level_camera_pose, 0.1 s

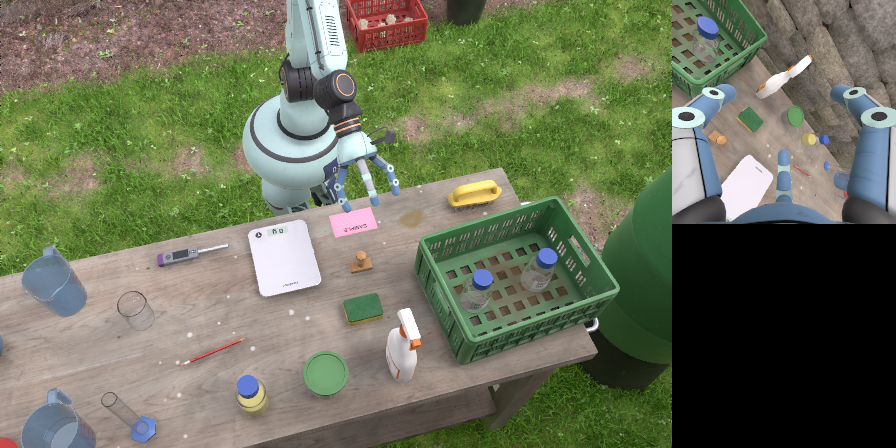R 69 1074 756, 32 58 -75, -81 -25 -54, 115, tips 0 -66 147, 56 32 147, -56 32 147. Camera 1447, -1 84 54, 100 1 0
R517768439532558425419475446115t500500500i500500500m500500500

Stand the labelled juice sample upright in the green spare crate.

R509773430527562426413482454099t500505500i490494500m510494500
